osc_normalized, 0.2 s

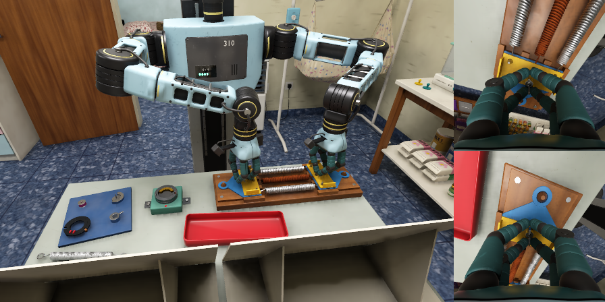R 421 20 43, 0 0 -100, -96 -27 0, 0, tips 19 -6 131, 19 8 131, -19 8 132, -19 -8 133. L 435 258 42, 0 0 -100, -96 -27 0, 0, tips 19 8 131, 19 -7 131, -19 -8 132, -19 8 132. Base. Camera 997 -133 535, -81 15 -56, 19 98 -1

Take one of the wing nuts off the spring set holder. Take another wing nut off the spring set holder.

[0.004, 0.002, 0.006, -0.002, -0.006, 0.209, 1.00, 0.000, 0.035, -0.024, 0.000, -0.063, -0.036, 0.000, -0.073, -0.042, 0.000, 0.075, -0.041, 0.009, -0.001, 0.007, -0.003, -0.005, 0.193, 1.00, 0.000, -0.030, -0.019, 0.000, 0.047, -0.030, 0.000, 0.055, -0.034, 0.000, -0.051, -0.033, 0.000, 0.000, 0.000]
